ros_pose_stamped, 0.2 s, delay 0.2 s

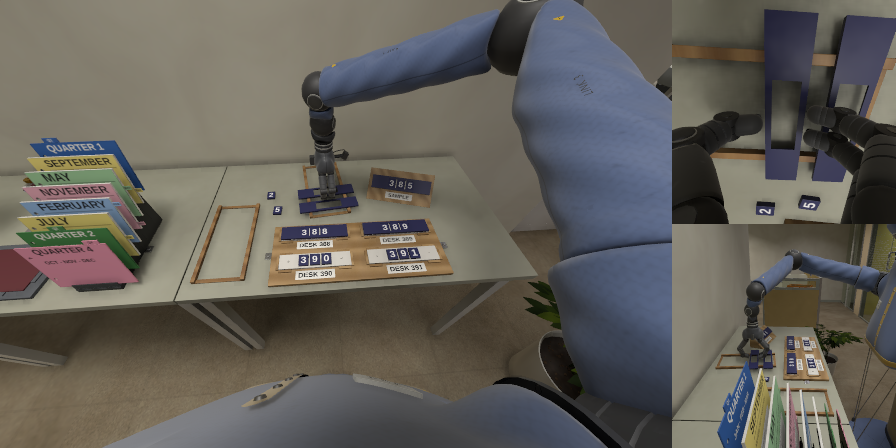R 798 47 25, 0 0 -100, -98 -18 0, 47, tips 0 -35 159, 15 34 160, -15 34 160. Base. Head 1 50. Camera 135 -2 606, 64 1 -77, 1 -100 0
pose: {position: {x: 0.7981, y: 0.0468, z: 0.0254}, orientation: {x: -0.769, y: 0.639, z: 0.002, w: 0.001}}
gripper: {position: 0.0471}
thumb: {thumb_x: 0.0000, thumb_y: -0.0354, thumb_z: 0.1588}
index: {index_x: 0.0152, index_y: 0.0341, index_z: 0.1601}
middle: {middle_x: -0.0152, middle_y: 0.0341, middle_z: 0.1601}
base: {forward: 0.0000, left: 0.0000, turn_left: 0.000}
head: {pan: 0.011, tilt: 0.866}

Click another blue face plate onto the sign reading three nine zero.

pose: {position: {x: 0.7972, y: 0.0468, z: 0.0184}, orientation: {x: -0.768, y: 0.640, z: 0.001, w: 0.002}}
thumb: {thumb_x: 0.0000, thumb_y: -0.0352, thumb_z: 0.1588}
index: {index_x: 0.0152, index_y: 0.0336, index_z: 0.1600}
middle: {middle_x: -0.0152, middle_y: 0.0336, middle_z: 0.1600}
base: {forward: 0.0000, left: 0.0000, turn_left: -0.001}
